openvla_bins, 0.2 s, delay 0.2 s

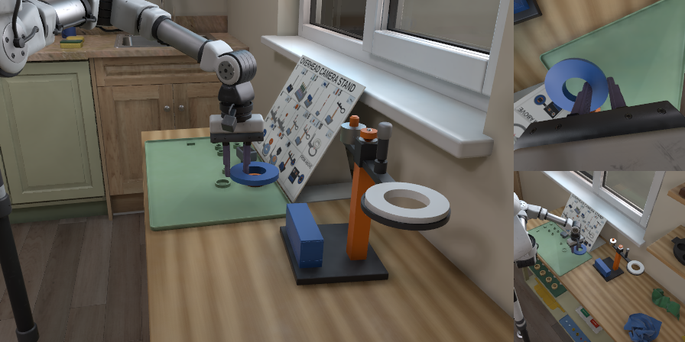R -44 -2 1046, -1 92 39, -99 3 -10, 29. Base. Camera 492, 1 -92 -39

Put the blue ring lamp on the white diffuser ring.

134 104 102 127 127 128 1 128 128 128
